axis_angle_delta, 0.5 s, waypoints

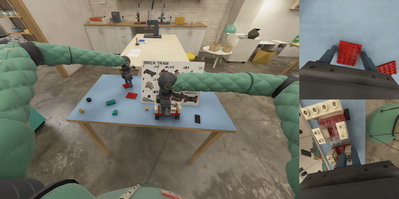R 549 -29 70, 0 0 -100, -99 -12 0, 15. L 878 281 13, 0 0 -100, -74 -67 0, 77. Base. Head 6 43. Camera 146 10 541, 72 8 -69, 11 -99 0

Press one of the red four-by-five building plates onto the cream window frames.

right position: 0.0 0.1 0.0; rotation: -0.70 0.72 0.01 0.1; gripper: 3.0
left position: 0.0 0.0 0.0; gripper: 5.2
base: 0.0 0.0 0.0
